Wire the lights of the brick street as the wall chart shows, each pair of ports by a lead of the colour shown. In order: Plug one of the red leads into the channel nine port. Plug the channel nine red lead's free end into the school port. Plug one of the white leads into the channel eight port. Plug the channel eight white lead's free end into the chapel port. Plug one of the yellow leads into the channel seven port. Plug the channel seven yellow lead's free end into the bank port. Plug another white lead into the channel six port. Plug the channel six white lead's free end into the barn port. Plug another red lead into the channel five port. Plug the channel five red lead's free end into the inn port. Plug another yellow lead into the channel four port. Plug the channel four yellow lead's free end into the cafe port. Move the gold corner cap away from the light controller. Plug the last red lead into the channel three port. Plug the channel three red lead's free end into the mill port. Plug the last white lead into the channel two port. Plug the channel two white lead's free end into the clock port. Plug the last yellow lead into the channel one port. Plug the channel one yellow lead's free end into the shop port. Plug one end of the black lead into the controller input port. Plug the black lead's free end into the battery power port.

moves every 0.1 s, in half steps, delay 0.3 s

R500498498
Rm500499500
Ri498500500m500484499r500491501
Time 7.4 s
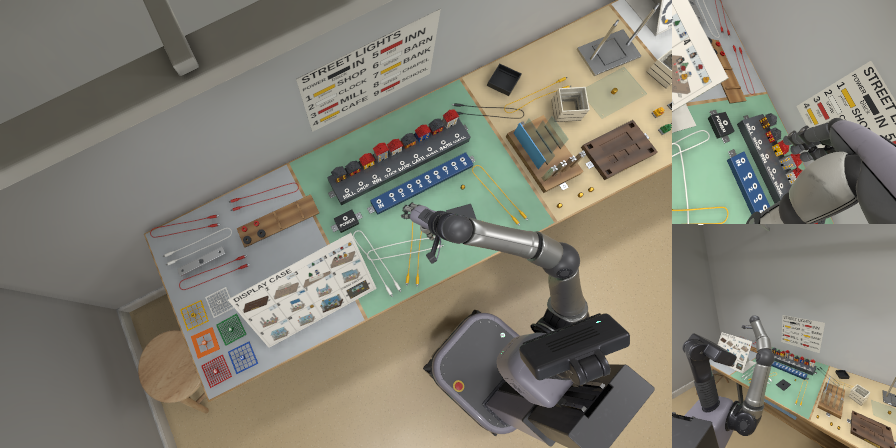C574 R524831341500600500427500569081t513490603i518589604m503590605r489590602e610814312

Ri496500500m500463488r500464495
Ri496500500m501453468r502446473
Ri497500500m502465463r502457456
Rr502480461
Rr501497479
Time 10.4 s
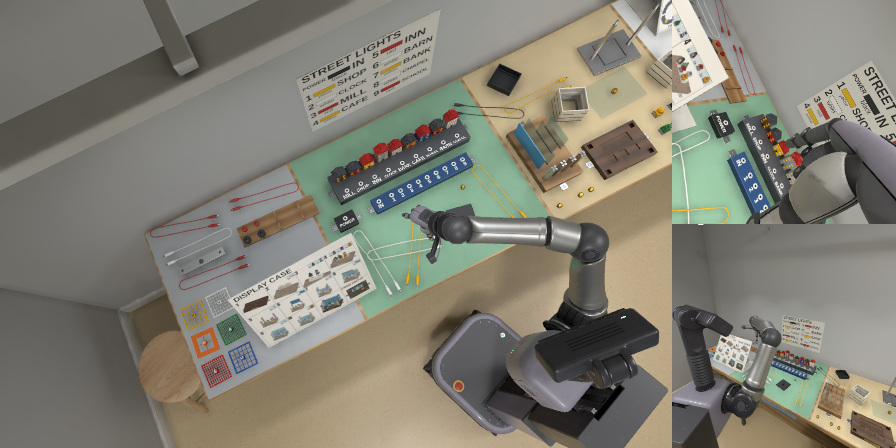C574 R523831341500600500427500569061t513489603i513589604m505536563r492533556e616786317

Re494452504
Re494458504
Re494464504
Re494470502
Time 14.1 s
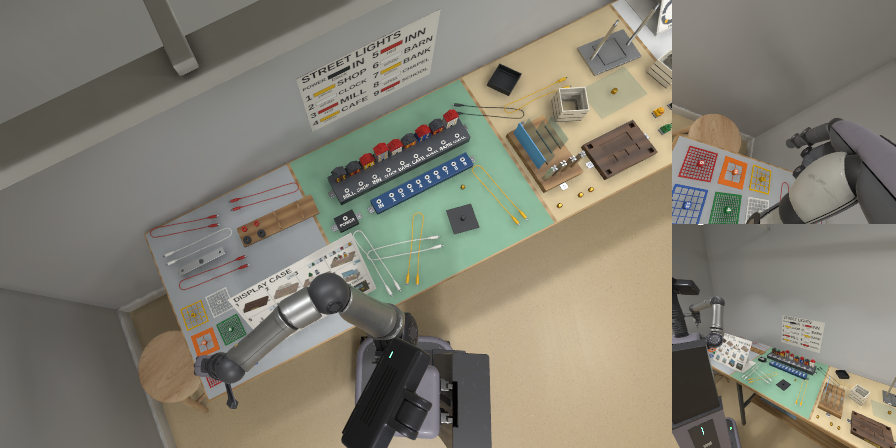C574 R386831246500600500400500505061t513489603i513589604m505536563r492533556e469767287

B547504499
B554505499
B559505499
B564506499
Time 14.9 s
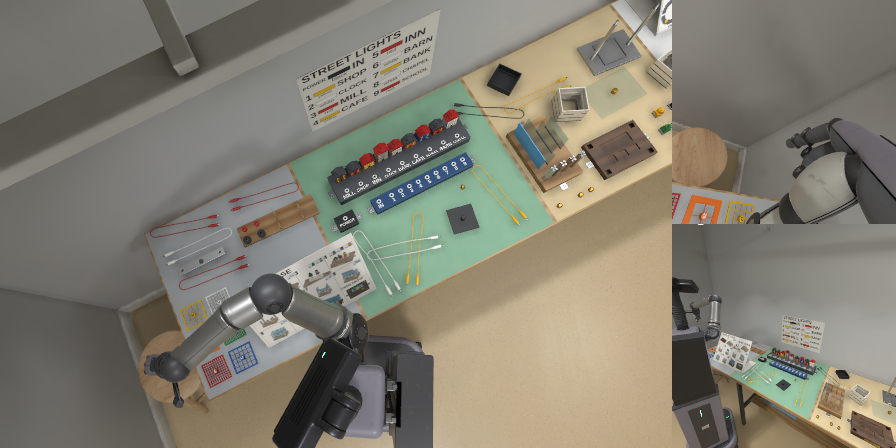C574 R349831246500600500400500506061t513489603i513589604m505536563r492533556e432768286

B562505499
B557505499
B551505499
B544504499
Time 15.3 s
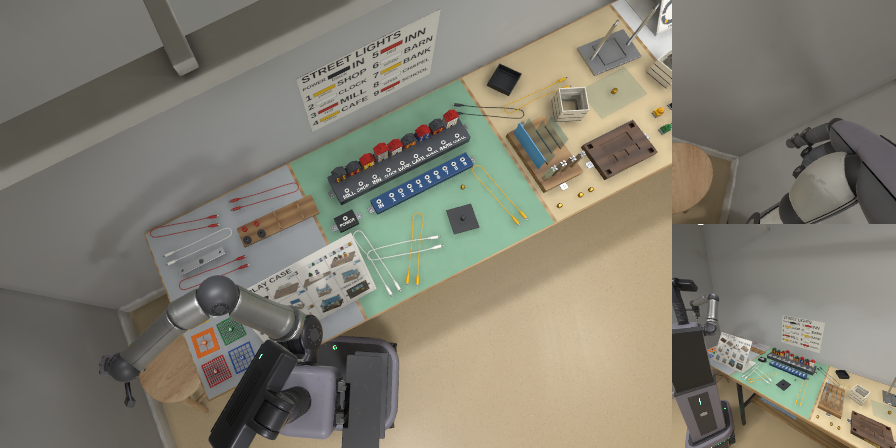C574 R319831246500600500400500506061t513489603i513589604m505536563r492533556e403768286

B536503499
B527502499
B518502500
hold
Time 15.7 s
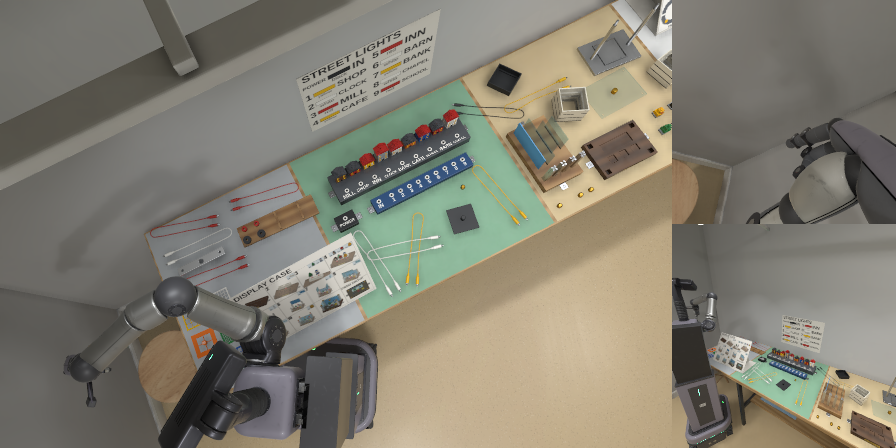C574 R296831245500600500400500507061t513489603i513589604m505536563r492533556e380767286

hold
hold
hold
hold
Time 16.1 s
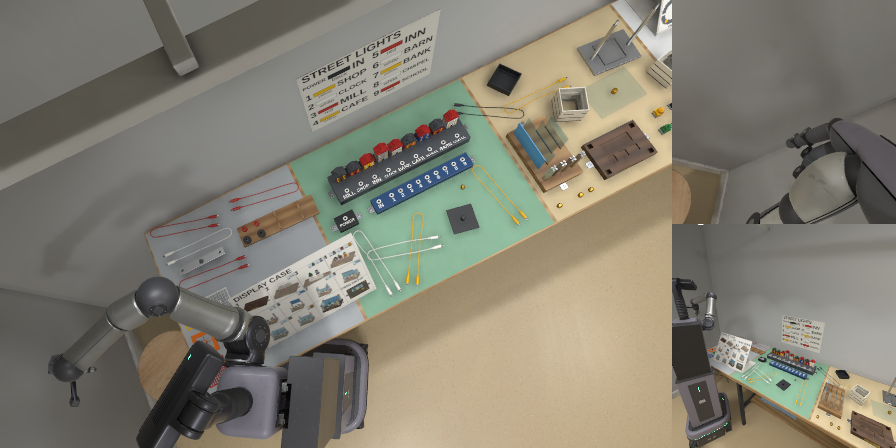C574 R287831245500600500400500507061t513489603i513589604m505536563r492533556e372767285

hold
hold
hold
R508504506498494500500t500503501i500497501
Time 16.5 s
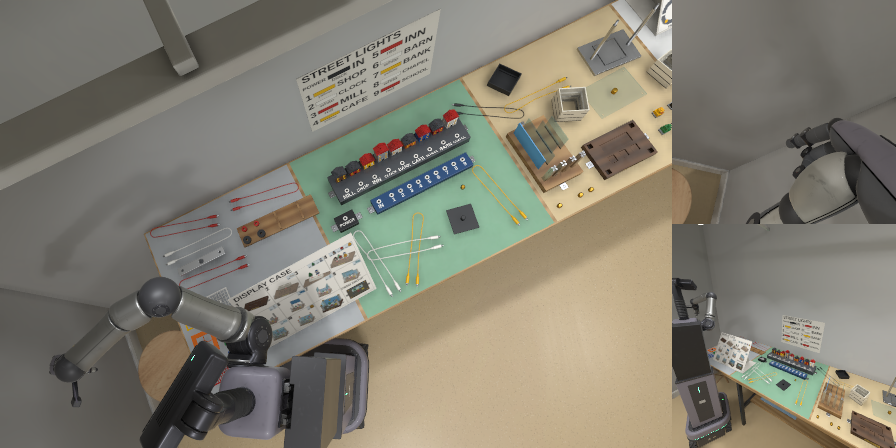C574 R288831245500600500400500507061t513489603i513589604m505536563r492533556e372768285

R515514517496486500500t500509500i500491499
R528532537492474500500t500511496i500489496
R544546554488460499500t500511492i500486488
R557560569484450499500t500512487i500489488
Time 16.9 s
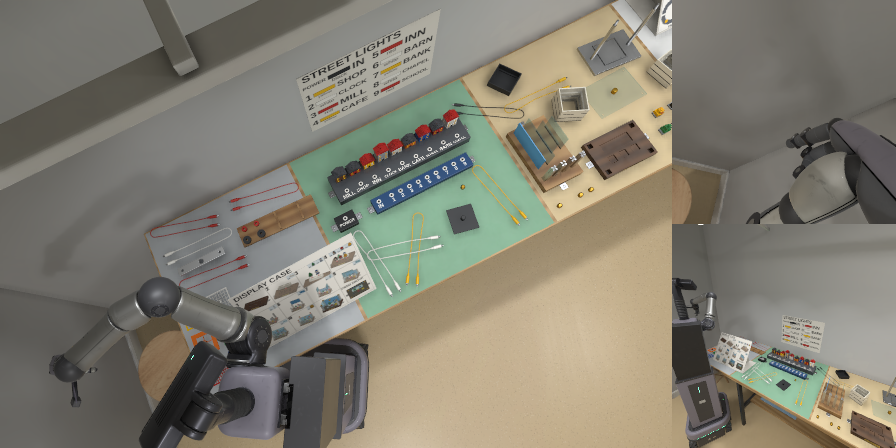C574 R288831245500600500400500506060t513490603i513588604m505536563r492533556e372768286

R564568577480442497500t500512490i500490492
R568572581480438495500t501512494i501490497
R568574583480436493500t501510497i501491499
R568576583482436491500t501511499
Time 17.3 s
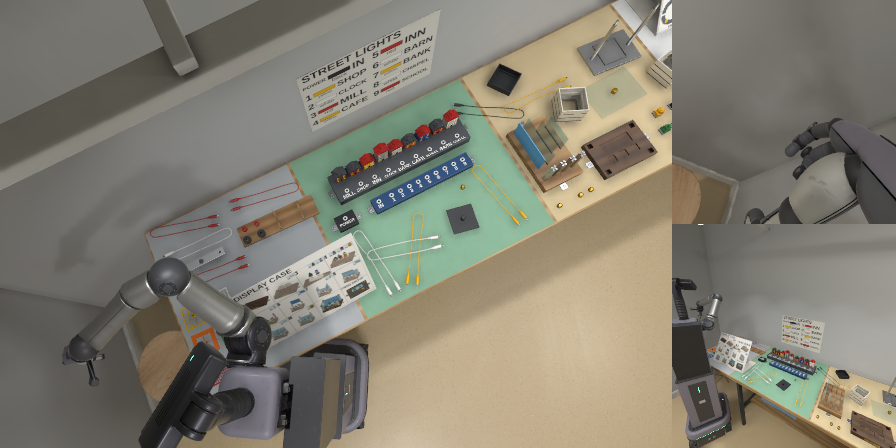C574 R294838253501600494401500487036t513505597i513570595m505536563r492533556e376772301

R568576583482434491500i501495500
R570574583482434489500t499499500i500497499m500500499
R570574583485434487500t500504498i502490496m500500498r500501498
R570574583485434485500t501500500i500498500m500501500r500501500
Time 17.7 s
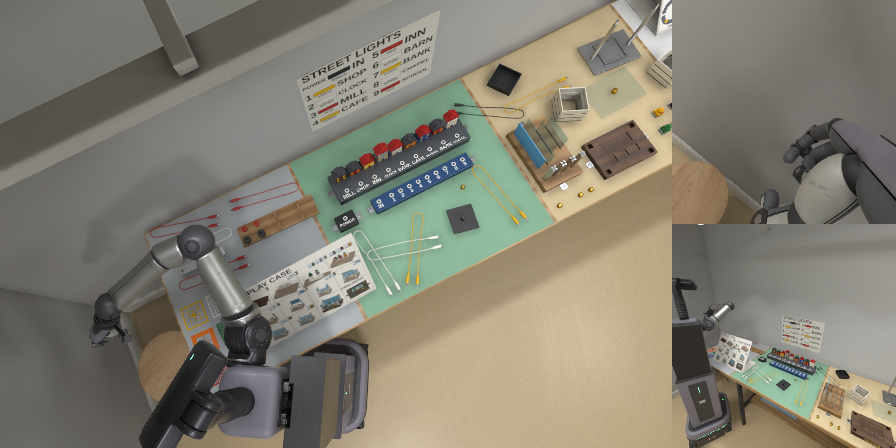C574 R305850267509598485412501453017t514518590i514560592m505536563r492533556e383793324

R568574583487434483500t501502500m500500501
R568574583489434483500t501505498i501496499m500500499r500499500
R568574583491434484500t500500501i500501501m500500501r500499500
R568574583493434482500t500499501
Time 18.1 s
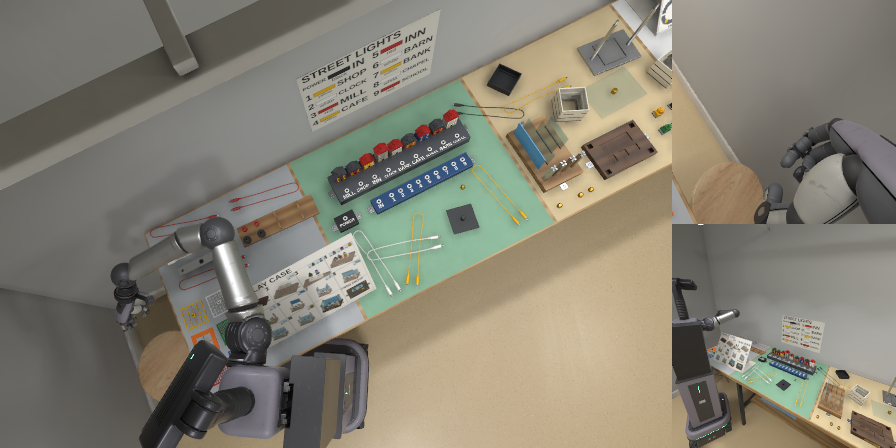C574 R317862281522596481435500424009t514523590i515553589m505536561r491534554e389809332

R568572581495436480500m500500501
R568572581497436480500
R568572581499436480500
R568574583501436480500e455526484
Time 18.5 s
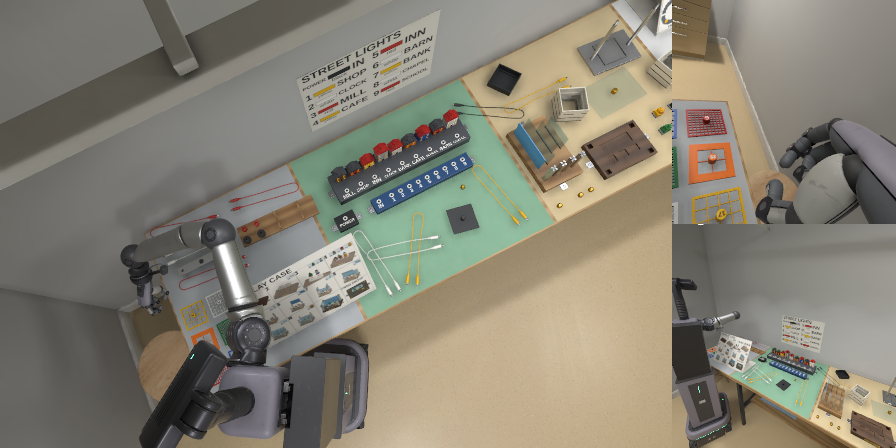C574 R329875296537592486467500406009t515524590i515554591m505537562r491533555e387814333

R570576585503438480500e459528484
R574578588505444482500e470536491
R576580592505454484500
R576578592504468490500
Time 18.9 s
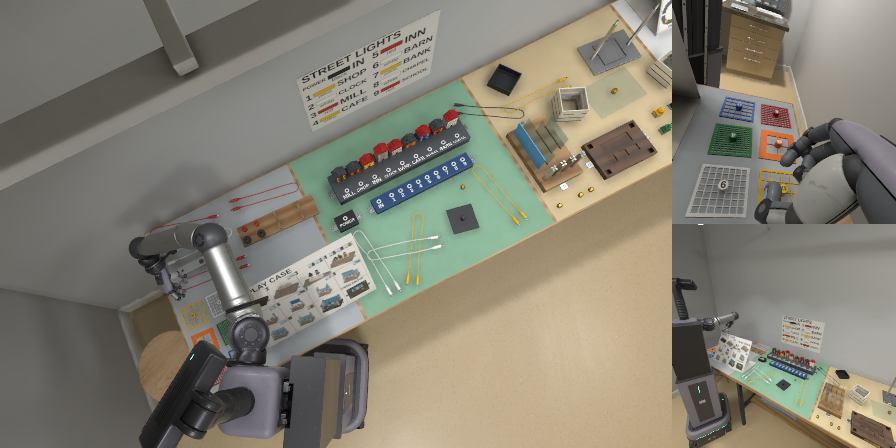C574 R340887310550587500502499400010t515523591i515555592m505537563r492533555e381817330

R570574585504480494500
R557558569
R540542548
R523522527
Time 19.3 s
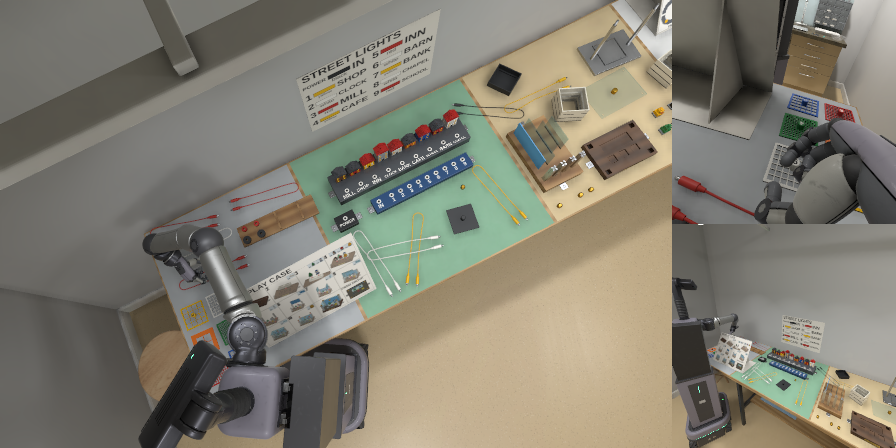C574 R351899324555582515527499404010t515523591i515555592m505537563r492533555e377823329

hold
hold
hold
hold
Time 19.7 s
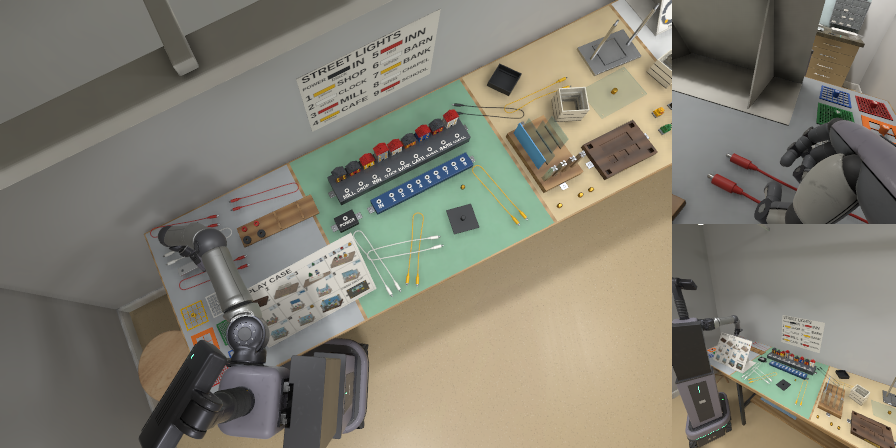C574 R360909336555581519533500406010t515523591i515555592m505537563r492533555e378827329

hold
hold
R500498496
hold
R500496496
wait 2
R502498498
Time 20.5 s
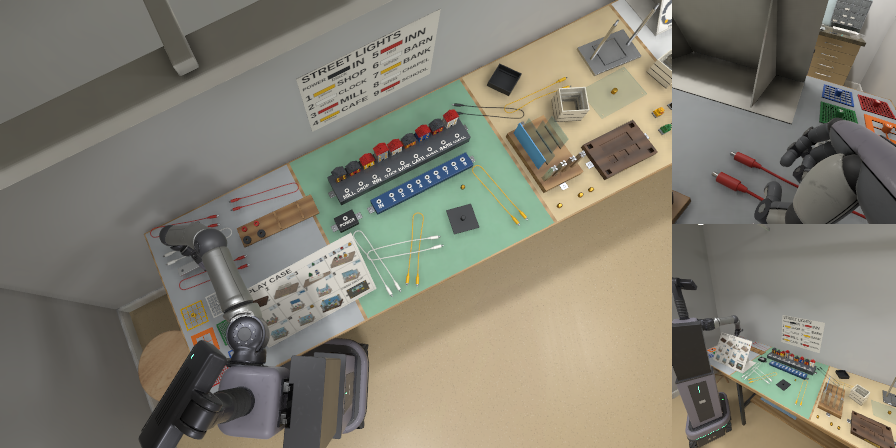C574 R360909336555581520533500406010t515523591i515555592m505537563r492533555e378827329

hold
R502500498
R508508500500498500500
R518520503
R534534508
R547546512500498500500
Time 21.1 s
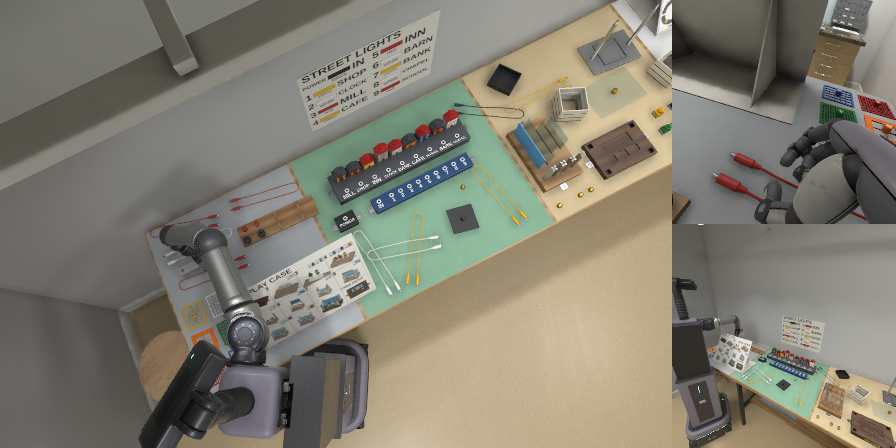C574 R360909336555581520533500406010t515523591i515555592m505537563r492533555e378827330

R553546514
R549542514498498500500
R536530510
R522518505
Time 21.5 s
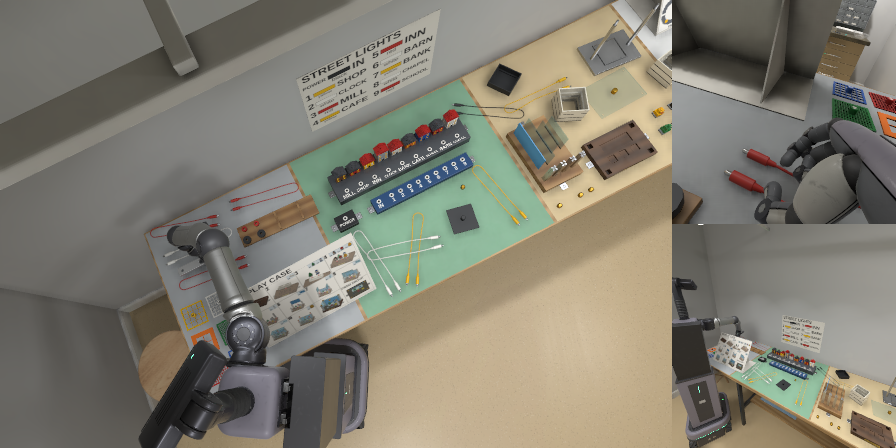C574 R366915338555581520534500406010t515523591i515555592m505537563r492533555e379829330

R512508503
hold
hold
hold
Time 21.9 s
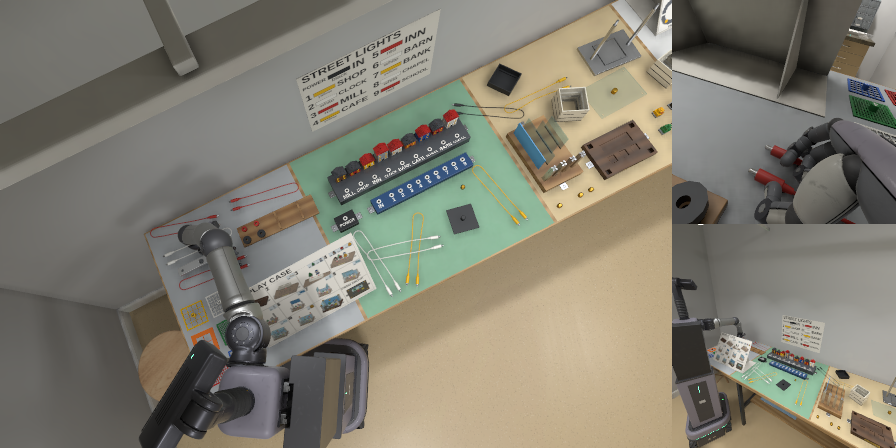C574 R371920340555581520535499406010t515523591i515555592m505537563r492533555e380831330

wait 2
R498502498502500500500
R498506498
R498506498
R498506498
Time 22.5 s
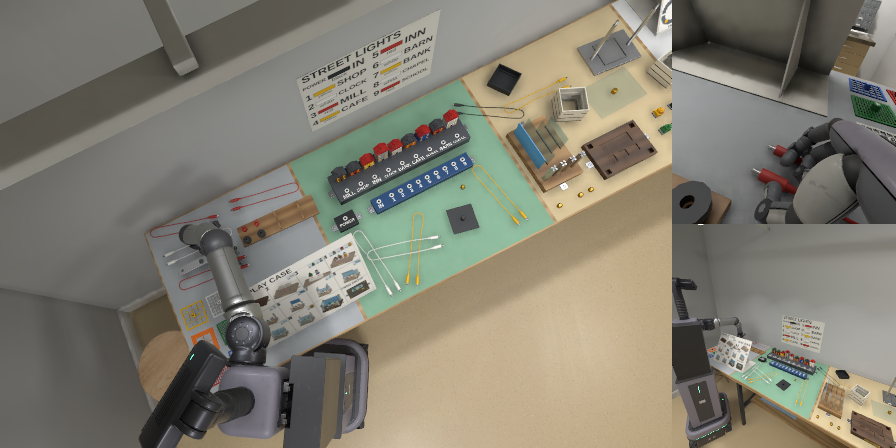C574 R372920340555581520535499406010t515523591i515555592m505537563r492533555e381832330

R498504498
R500504498
R500504498
R500504498
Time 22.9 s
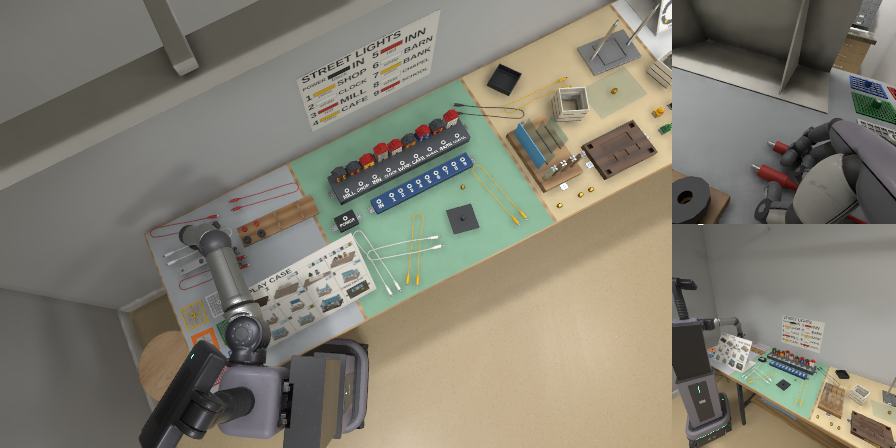C574 R372921340555581521535500406010t515523591i515555592m505537563r492533555e380832330

R500504498
R500504498
R502506498
R502506498i499501500
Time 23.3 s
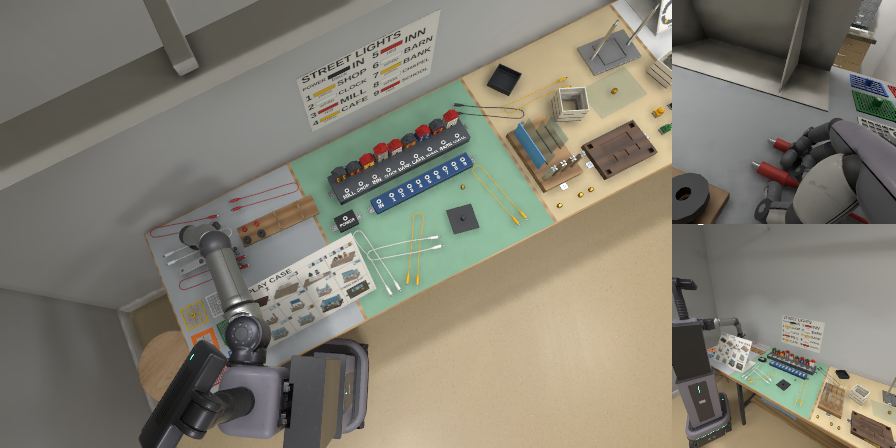C574 R371922340555581520535500406010t515523591i515555592m505537563r492533555e379833329

R500506498
R500504498
R500504498
R500506498
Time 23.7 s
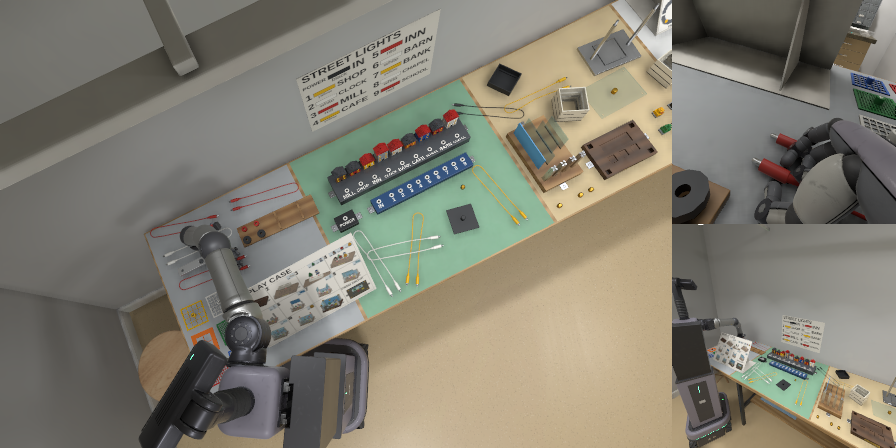C574 R372923340555581520535500406010t515523591i515555592m505536563r491533555e379834329

R500498498r500501501
hold
hold
hold
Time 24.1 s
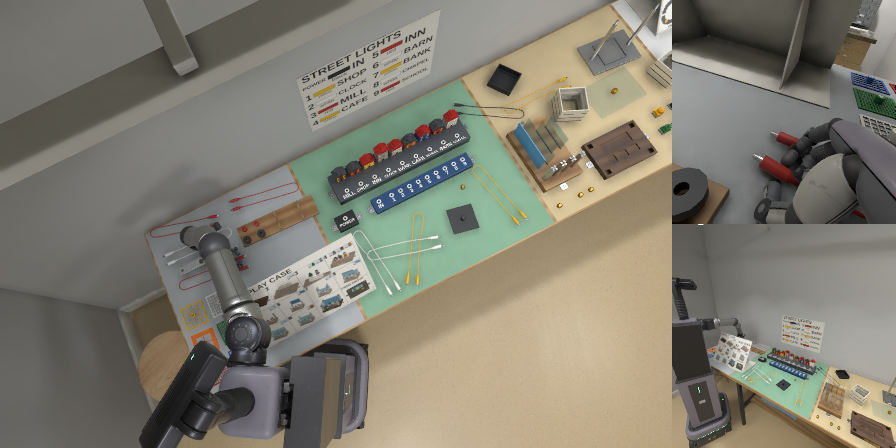C574 R371924340555581520535500406011t515523591i514555591m505536562r491533555e378834329

hold
hold
Rr501500500
hold
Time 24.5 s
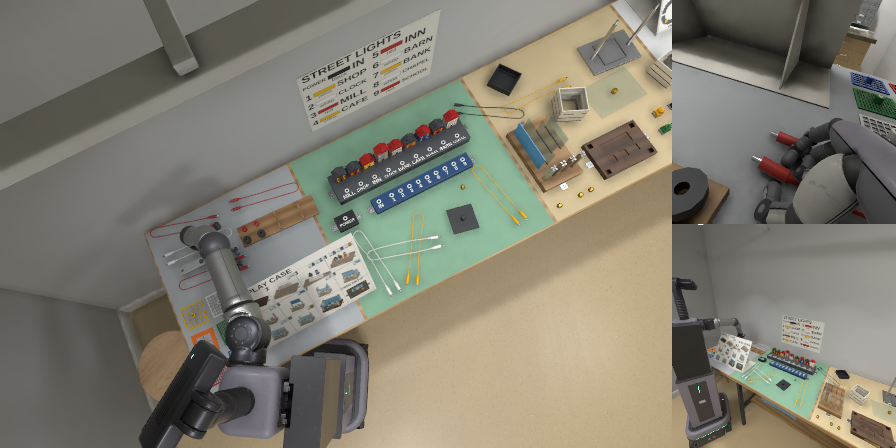C574 R371924340555581520535500406011t515523591i514556592m505536562r491534556e378834329

R502500498
R504504498
R506506498t500504500i501496500
R508506498t500505500i501495500r499500500
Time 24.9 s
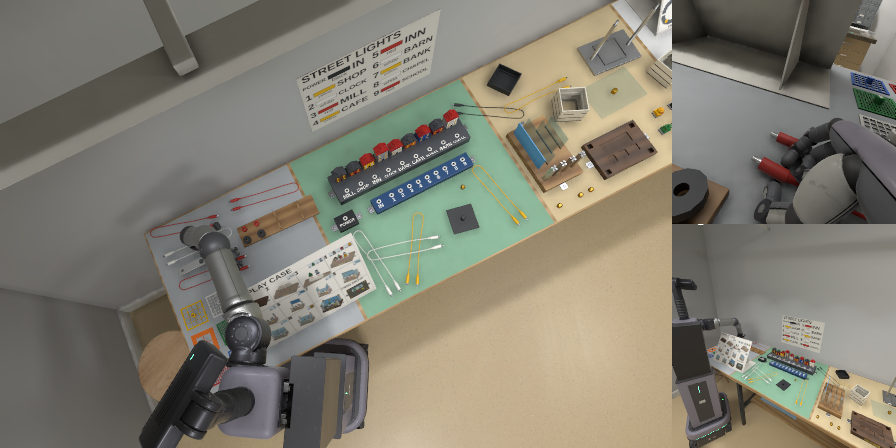C574 R371924340555581520535500406011t515523591i514556592m505536562r492534556e378834329

Ri501495500
R506506500502500498500i500495500
Ri500495500
Rt499502500i500499500
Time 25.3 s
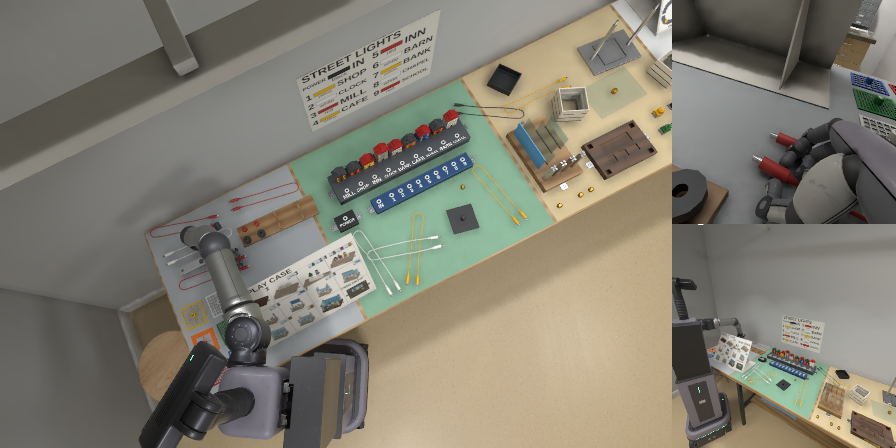C574 R372924340554581520535500406006t515526591i515552592m505536562r492534555e379834329

Rt499499500
Rt500506496i501492496m500500499r500500499
Rt501514492i503485491m500500497r500500497
R506504500t502520487i504481486
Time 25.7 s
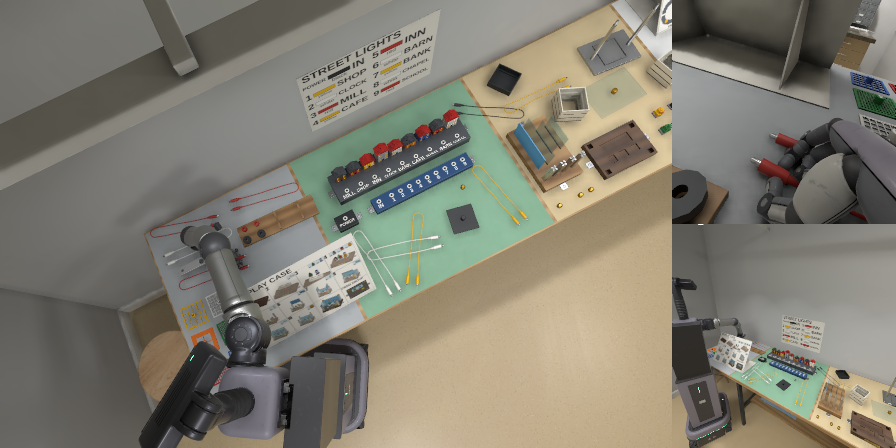C574 R372924340555581520535500406003t515527591i515549592m505536562r491534555e379834329

Rt502519488i504483487m500500497
R506496502t503520488i504482487m500500497r501500498
R506484502i504482488r501500498
R504466500m500500497r500500498
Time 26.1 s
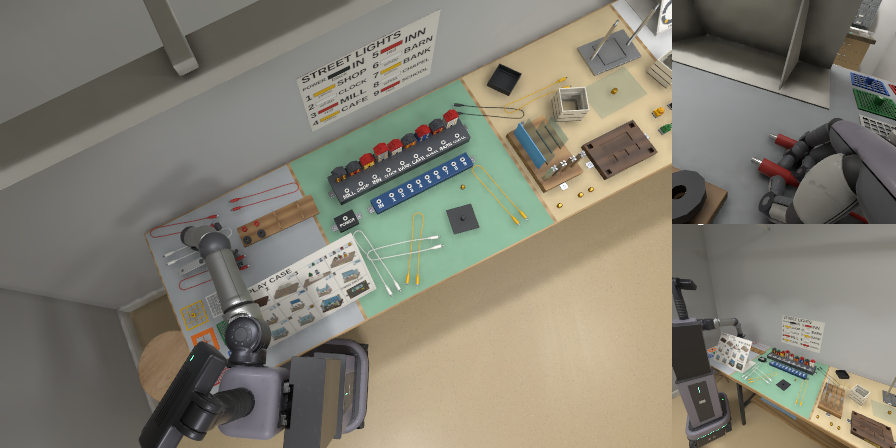C574 R372924339554581520535500406000t515529589i516546590m505536559r491534553e379834329

R500450498t502516491i503485490r500500498
R500450496t502511494i502489493m500500498r500500498
R500458496t502508496i502491496m500500498r500500498
Rm500500498r500501498
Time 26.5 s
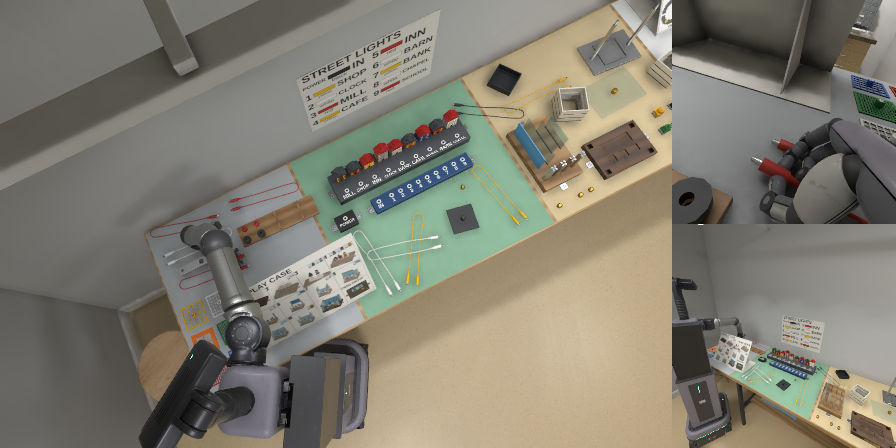C574 R372922340555581520535500406000t515529590i516546591m505536557r492534551e380832330

Rt502509496i500491495m500501498r500501498
R500494498
hold
Rt503510495i495492494r500501499
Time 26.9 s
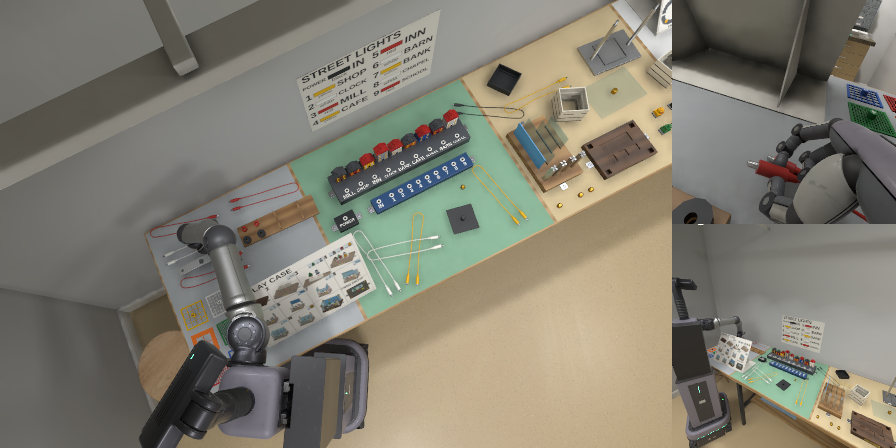C574 R372915340555581521535500406000t515528590i521546592m505537554r492534548e384828332

hold
R500492498
R500480498
R500454496500500502500t505510495i496491494
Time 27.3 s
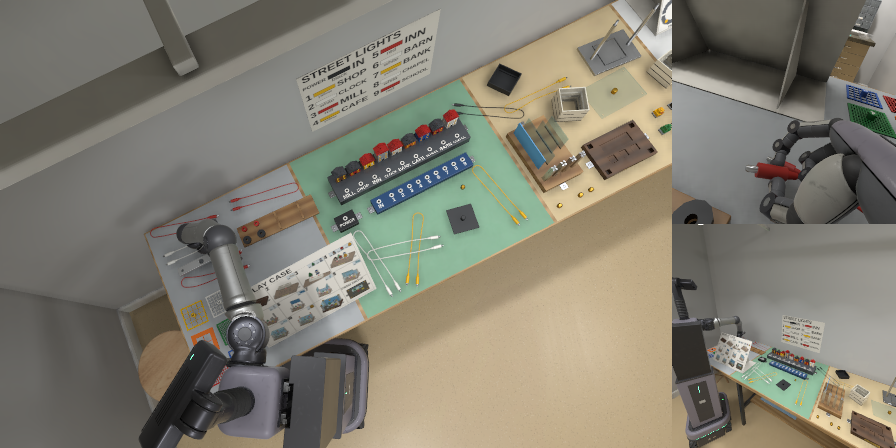C574 R372915340555581521535500406000t514528590i522545591m505537553r492535547e384828332

R502424492498500506500
R505392488498504508500
R507368484495510512500t502511494i501491495
R509372484495516512500t501514493i502490494
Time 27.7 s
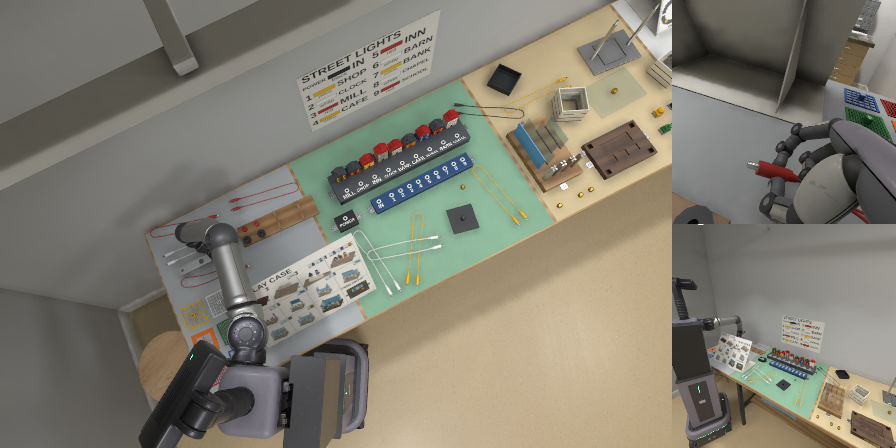C574 R372910339555581521535500406001t515528590i518546591m505537553r492536547e386826333

R509394484498518510500t501516492i502487492
R509420486498518508500t501517491i501484489e566530499
R507434488498516506500t502518490i503483488e546508498
R508438490498516506500t502520488i504481486e536490500
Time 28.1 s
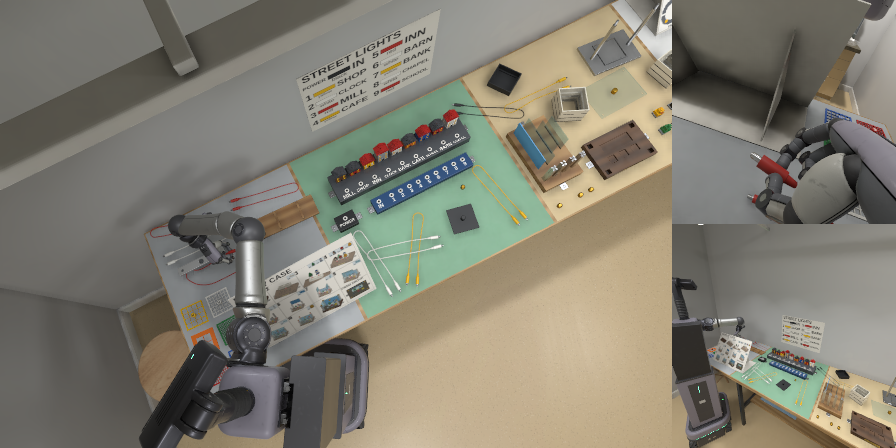C574 R373893338550585516530500405001t518528590i518546591m505537553r492536547e405825337

R511428488498522506500t501516491i503485490r500501500
R513404483500534510500t500512494i502489493m500501499r500501499
R517382477499546514500t500508497i502492496
R519368471501554516500t500510495i502489494
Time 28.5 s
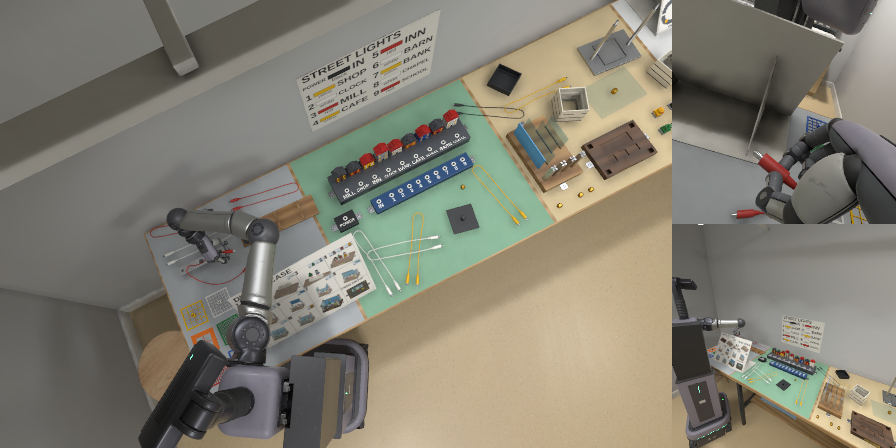C574 R374879335547588510520500402000t518530589i516546591m505537553r492536547e415829336

R520366467501558516500t500513493i502486491r500500501
R518370463501562516500t500515492i502484489m500500501
R514374461503564516500t501517490i504483488
R512376457503566516500t501519489i505482486
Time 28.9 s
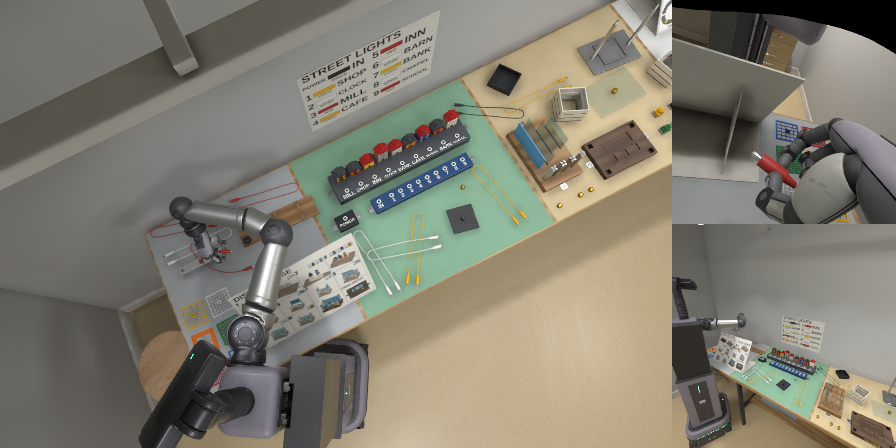C574 R376861331541591498495501400001t518529590i516547592m505538552r492537546e426825335

R508378456503566512500t501519488i505481485e553486478
R504378456504566508500
R498378456502566504500
R492378456498564502500
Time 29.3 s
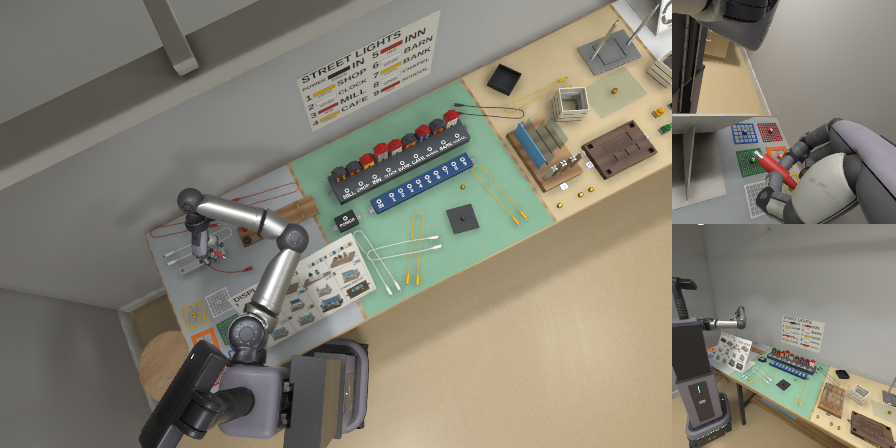C574 R379840325529595488459501409000t518530590i515547592m505538553r492537547e437826331

R484382453494562498500
R474390447490558494500
R465400434486548491500
R454416416480536489500e435482525
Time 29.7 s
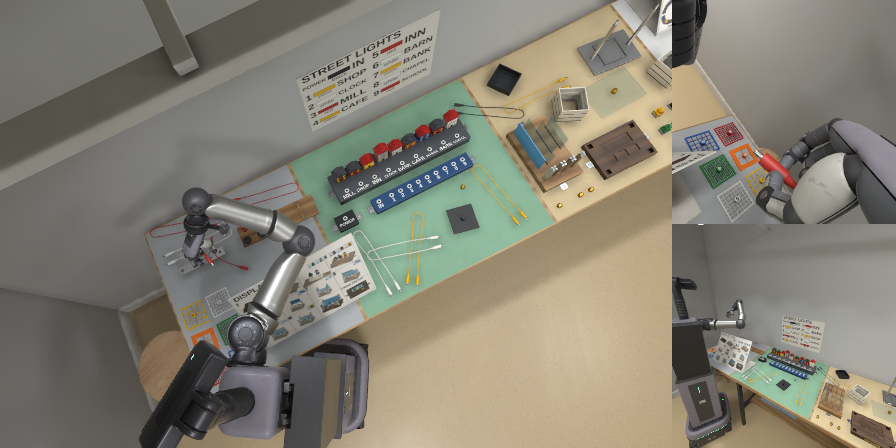C574 R378820318521596480429501430000t519530589i515547592m505538553r492537547e441823329

R447428401476524489500e408496532
R441440391475510487500e382504535
R439444387476496489500t500518489i505481484e369496526
R441448387482478489500e361482516
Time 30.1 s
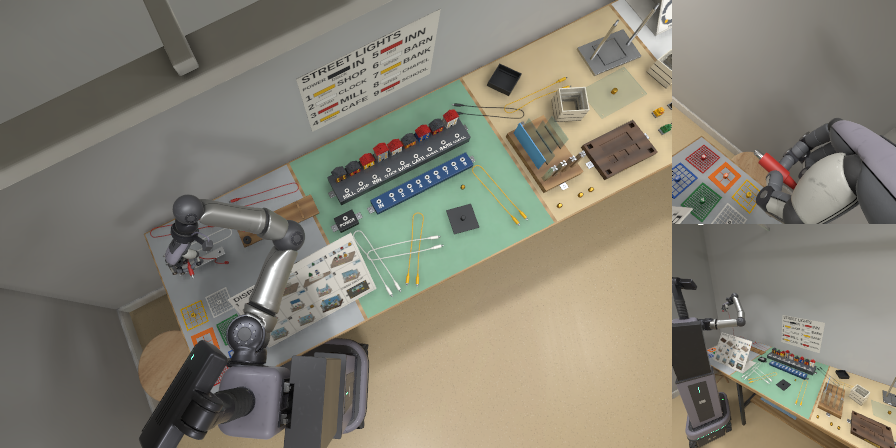C574 R373804306519593468413500451000t519530589i515547592m505538553r492537547e435819332

R447450389488462491500
R453450394494448496500e370450488
R455450396498438500500t499517490i505482485e377436474
R457450398504434506500t498515492i504483487e380428460
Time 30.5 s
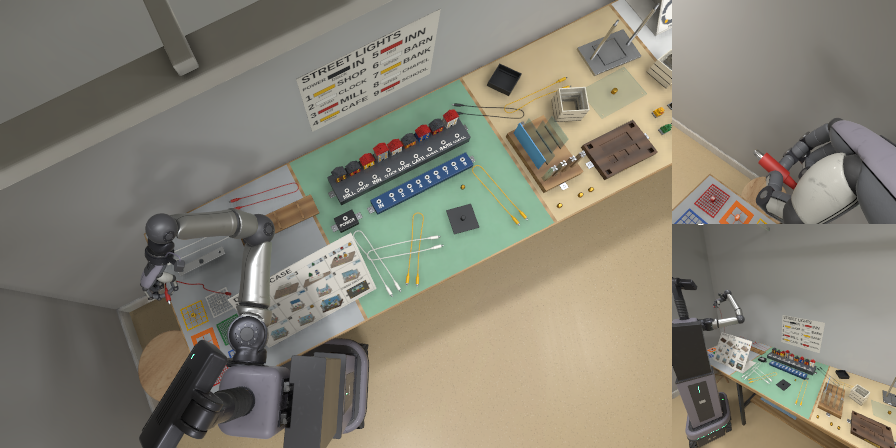C574 R364795288526587458415500447000t518530589i515547592m505538553r492537547e414819337

R457450400508434510500t498511495i503486491e376432446
R455452402511436517500t499509496i503488492m500500499r500500499
R454454406511440521500e397432425
R458458414509446522500i502489493e416432422
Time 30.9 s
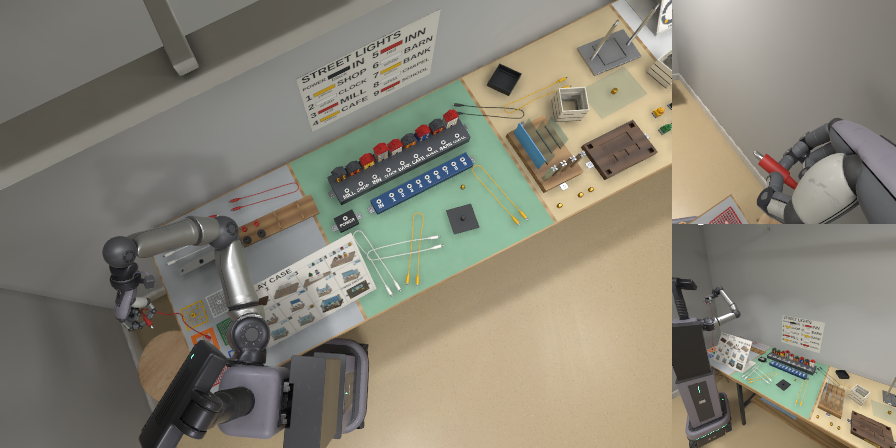C574 R357787272539587469438500421000t517530590i515547592m505538553r492537547e392809333

R465464428507454520500t500512494i503488491
R476474447505466516500t500514493i503486490m500500501r500500501
R486482465504478510500t501514493
Rt501509496i502490494
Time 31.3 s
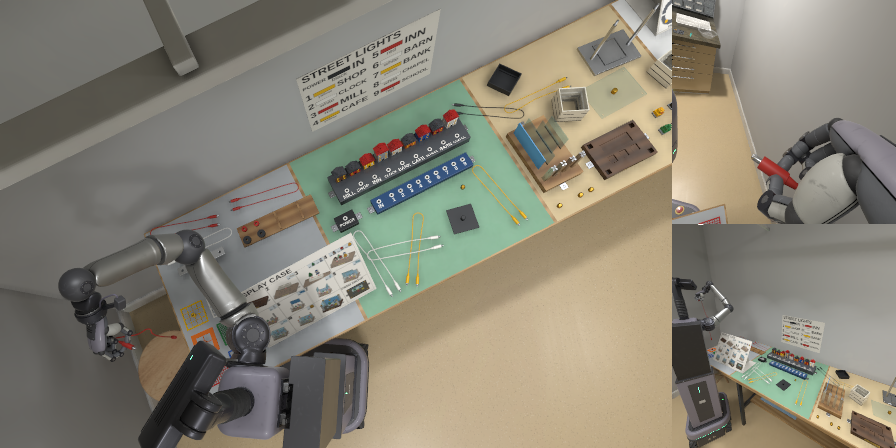C574 R349780258536592488468500405002t516528590i516546592m505538552r492537546e373798321

R498496492500496504500i502491494
R500498496
hold
hold
